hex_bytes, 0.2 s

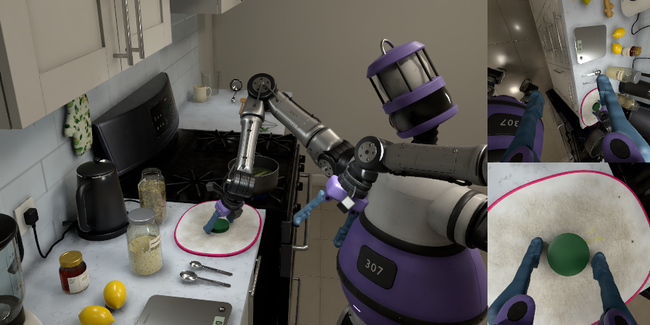R -79 799 1294, -35 87 36, 72 0 69, 84. L 165 548 863, -49 87 4, -87 -50 5, 90. Camera 828, 0 41 91, 100 0 0

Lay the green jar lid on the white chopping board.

8147F87A580080080000880080080080080080018F
